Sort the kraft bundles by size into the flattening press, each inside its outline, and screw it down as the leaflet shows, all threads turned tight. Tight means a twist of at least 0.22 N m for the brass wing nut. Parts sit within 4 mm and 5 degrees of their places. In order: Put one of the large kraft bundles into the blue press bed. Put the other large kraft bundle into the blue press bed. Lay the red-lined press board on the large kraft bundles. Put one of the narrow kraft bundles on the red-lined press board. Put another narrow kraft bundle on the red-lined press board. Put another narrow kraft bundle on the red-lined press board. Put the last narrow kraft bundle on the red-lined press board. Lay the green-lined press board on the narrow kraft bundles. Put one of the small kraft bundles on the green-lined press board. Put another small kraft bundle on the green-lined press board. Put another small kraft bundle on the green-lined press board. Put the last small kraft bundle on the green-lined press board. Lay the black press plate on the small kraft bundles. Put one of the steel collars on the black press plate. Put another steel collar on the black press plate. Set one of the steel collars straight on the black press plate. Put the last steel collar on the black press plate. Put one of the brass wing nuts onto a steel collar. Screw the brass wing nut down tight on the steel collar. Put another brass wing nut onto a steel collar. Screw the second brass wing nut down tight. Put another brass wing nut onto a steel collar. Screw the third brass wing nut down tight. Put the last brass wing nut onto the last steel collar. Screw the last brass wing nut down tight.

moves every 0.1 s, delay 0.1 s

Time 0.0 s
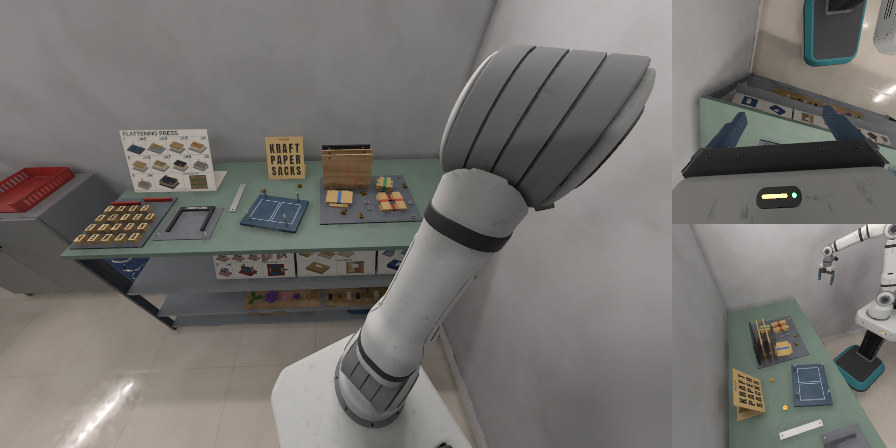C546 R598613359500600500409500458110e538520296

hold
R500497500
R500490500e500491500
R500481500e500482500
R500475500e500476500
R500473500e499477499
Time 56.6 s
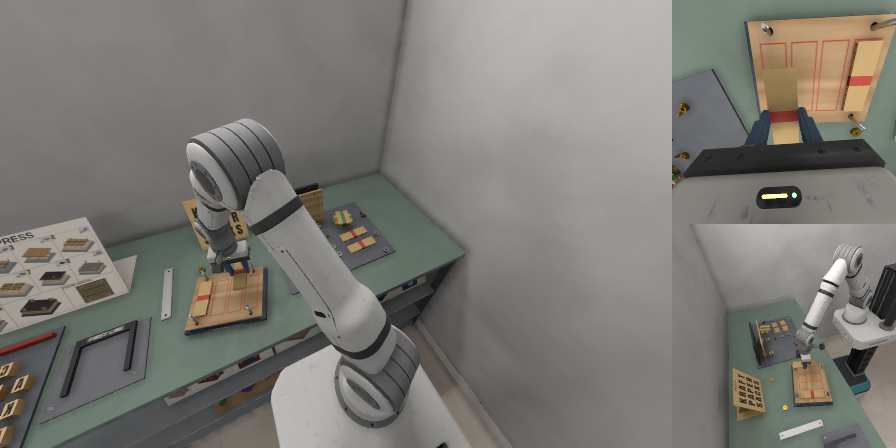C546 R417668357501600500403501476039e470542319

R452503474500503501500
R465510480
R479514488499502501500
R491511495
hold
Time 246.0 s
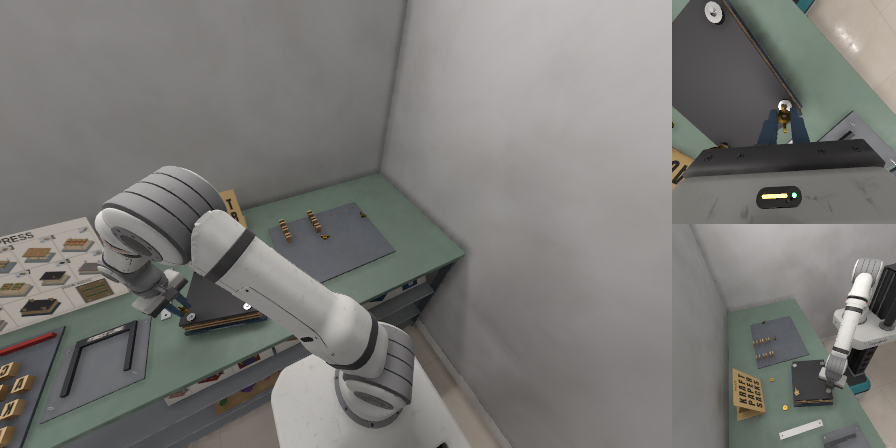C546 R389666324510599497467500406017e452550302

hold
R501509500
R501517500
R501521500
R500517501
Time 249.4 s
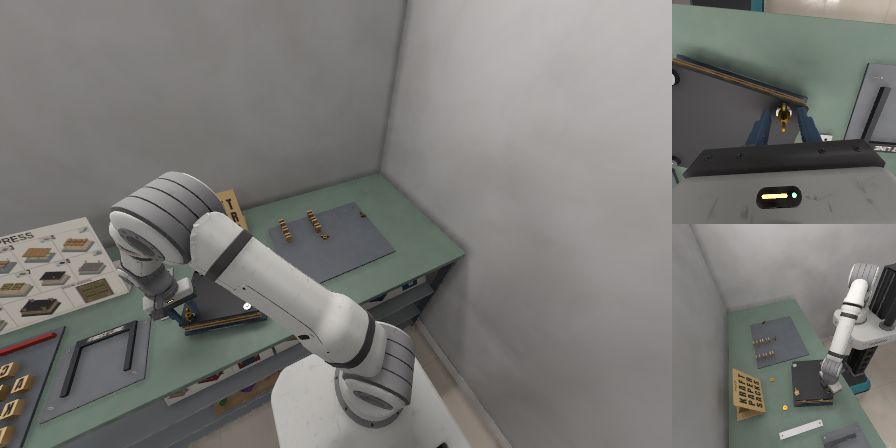C546 R389675324506600492418500443038e450553305

R502499482504496503500
R498499479506495504500
R493500482506496505500
R488501487503496503500
R485501492501495501500
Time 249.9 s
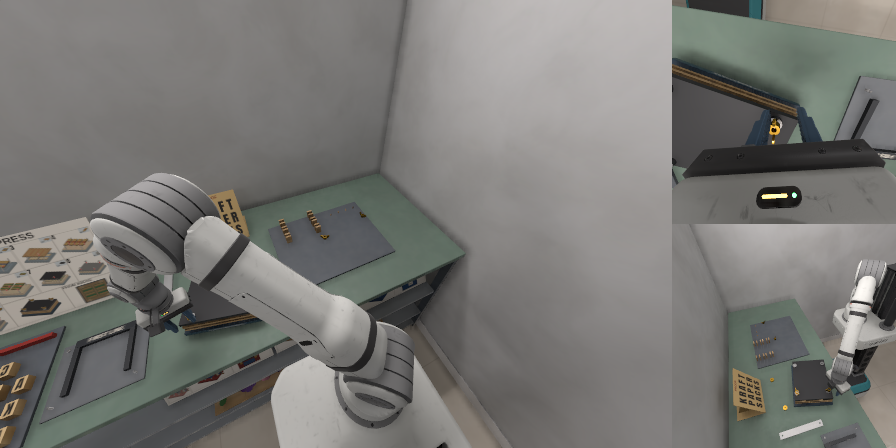C546 R388675316501600499421500439039e451550299

R482500500500495500500
R482500508500495500500
R484500516500496500500
R487500518500495501500
R495500518500495501500
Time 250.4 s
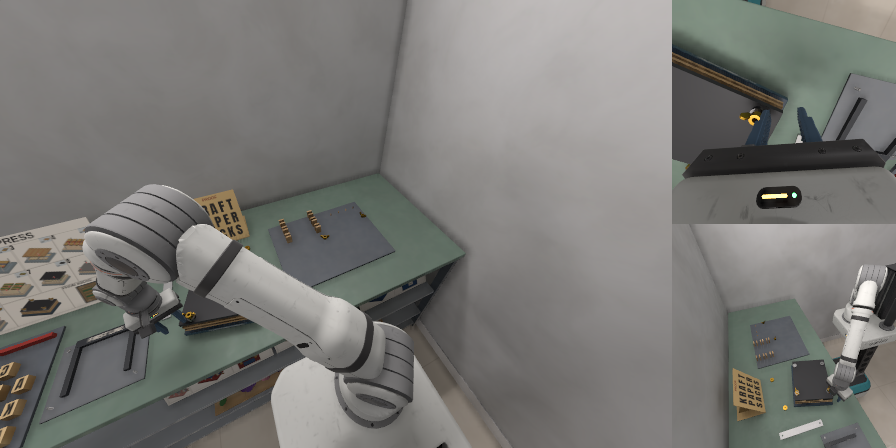C546 R381675317501600500426500433038e447554300

R506501516500495500500
R513500514500496500500
R516500510500495500500
R519500501500495500500
R520500493500495500500
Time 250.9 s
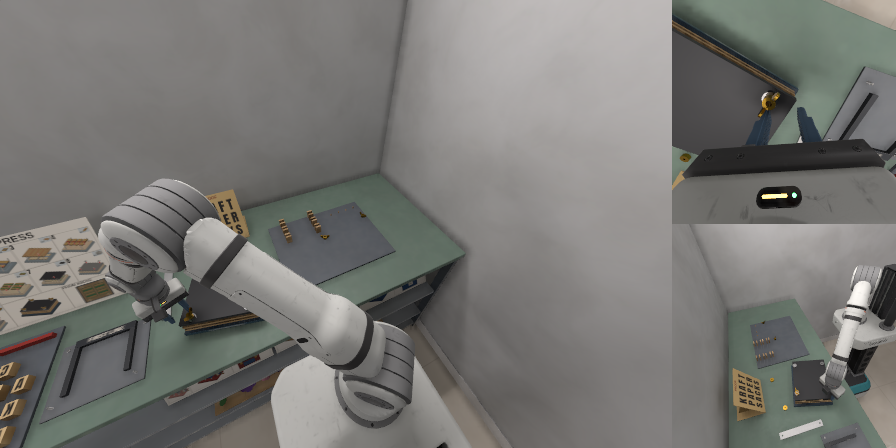C546 R384675325500600500433500426038e450553303

R519500485500496500500
R517500482500496499500
R509500481500495499500
R499500482500495500500
R491500484500495500500
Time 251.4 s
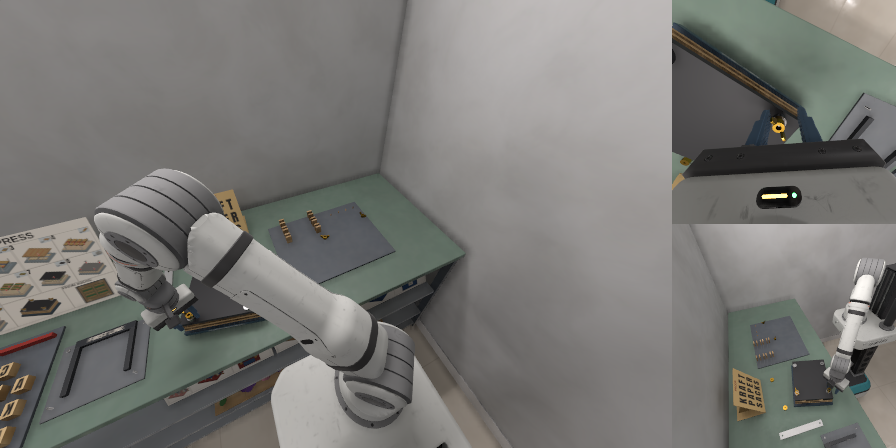C546 R391675318500600500438500421038e452549300

R487500487500496500500
R483500494500496500500
R480500503500496500500
R481500511500495500500
R483500515500495500500
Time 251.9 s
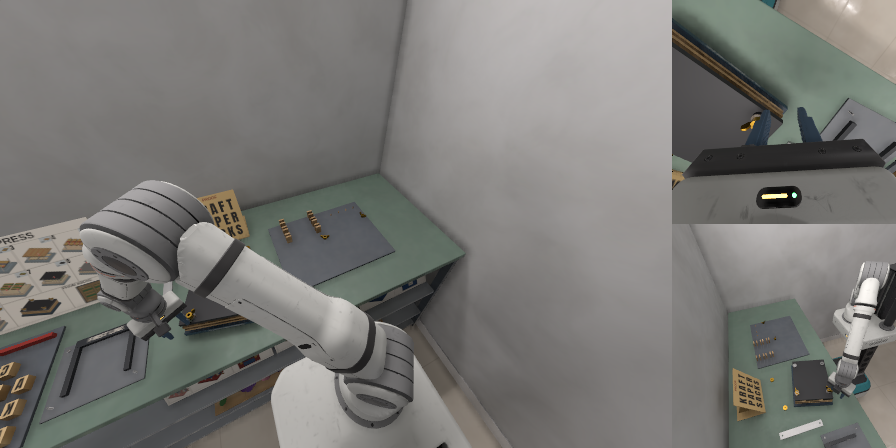C546 R384676314500600500445500417038e449552298

R491500517500495500500
R500500517500495500500
R509500516500495501500
R513500513500495501500
R518500507500495500500
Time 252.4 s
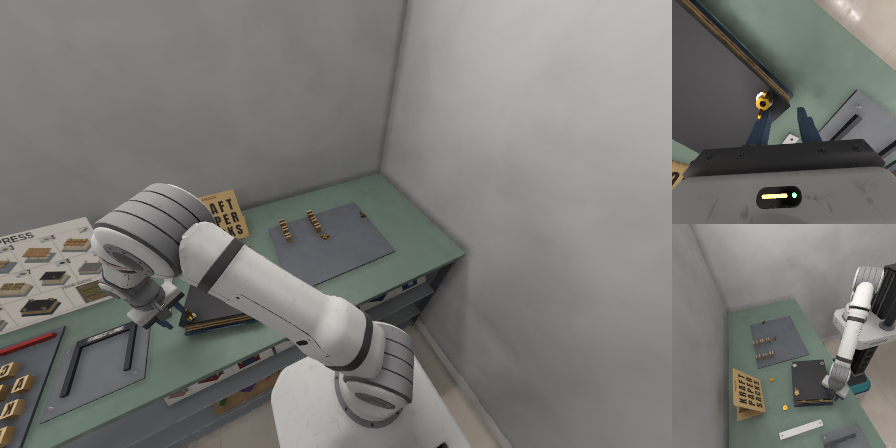C546 R382676322500600500453500412037e448554303

R521500498500496500500
R522500491500496500500
R521500487500496500500
R513500484500495499500
R504500482500495499500
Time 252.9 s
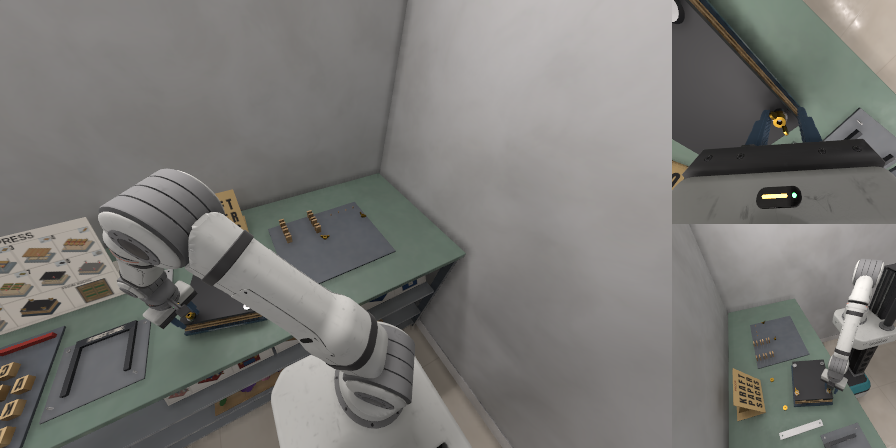C546 R391676321500600500459500409038e452549301

R495500482500495500500
R491500484500496500500
R485500491500496500500
R481500498500495500500
R479500506500495500500
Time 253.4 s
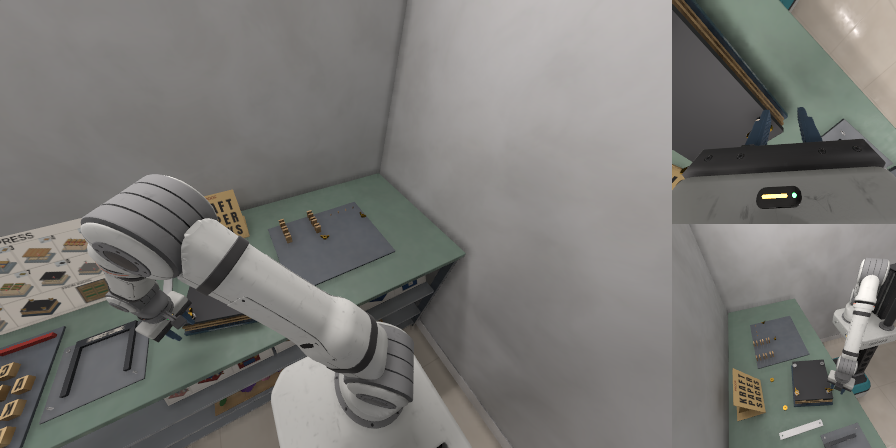C546 R389676313500600500466500406038e450550298

R480500510500495500500
R487500514500495500500
R496501516500495500500
R504500517500496501500
R508500516500496501500
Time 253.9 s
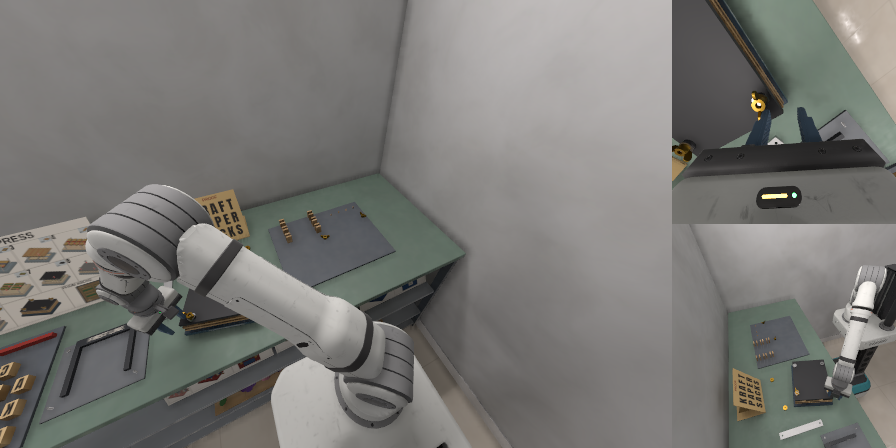C546 R382676318501600500475500403037e447554300

R515500511500495500500
R521500504500495500500
R524500497500495500500
R524500493500496500500
R517500489500496500500
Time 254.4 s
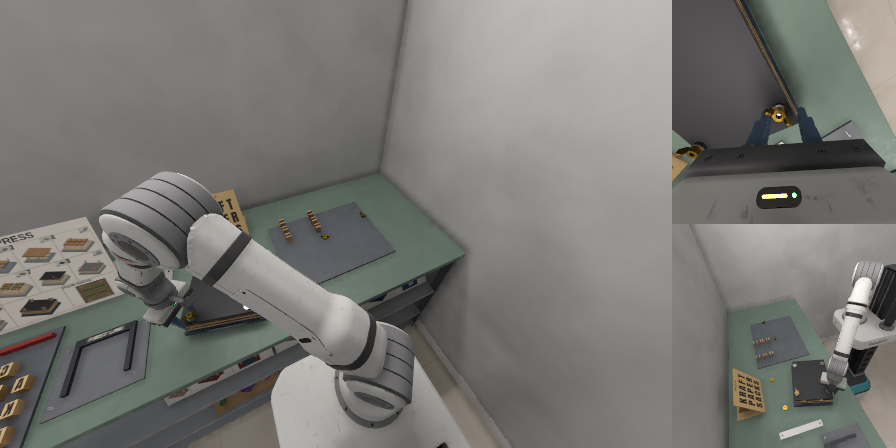C546 R389676322500600500483500401038e451551302

R509500484500495500500
R501500482500495499500
R496500482500495499500
R488500487500496500500
R481500493500496500500
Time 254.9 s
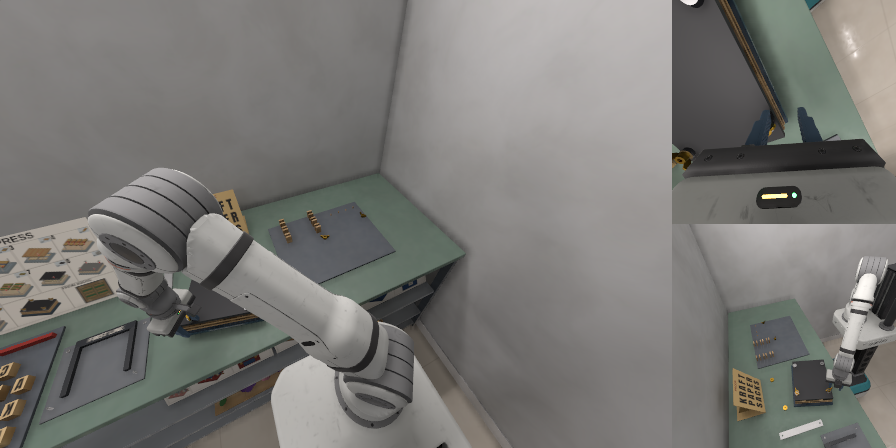C546 R393676315500600500491500400038e452548298

R478500499500495500500
R478500504500495500500
R483500510500495501500
R491500515500495501500
R499500518500495500500
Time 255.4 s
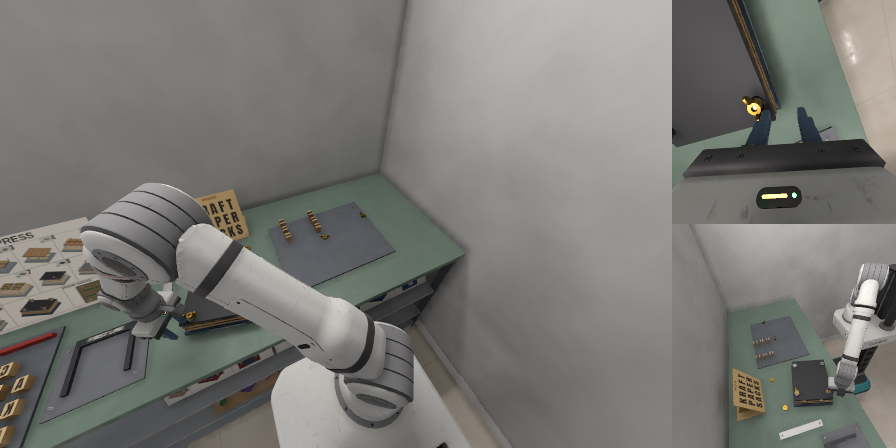C546 R384676315501600500499500400038e448553299

R504500518500495500500
R511500515500495500500
R520500510500496500500
R525500502
R526500497500499500500
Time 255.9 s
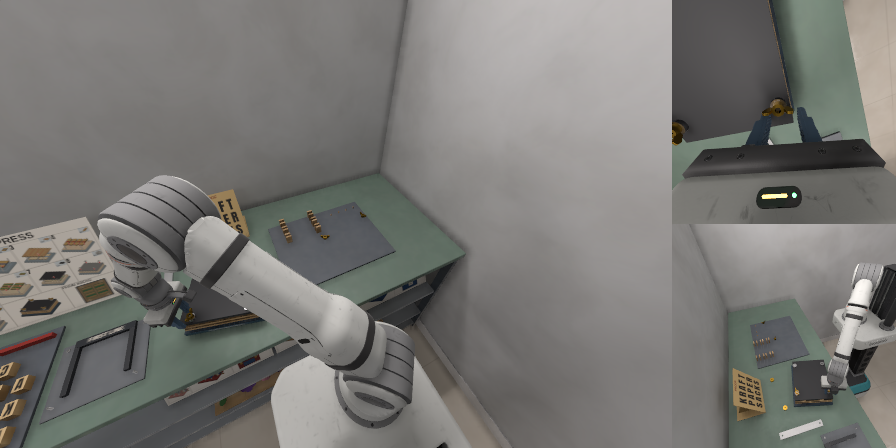C546 R387677322500600500507500400038e450552302

R520499491
R511499488
R504500489
R501500495
R498500504
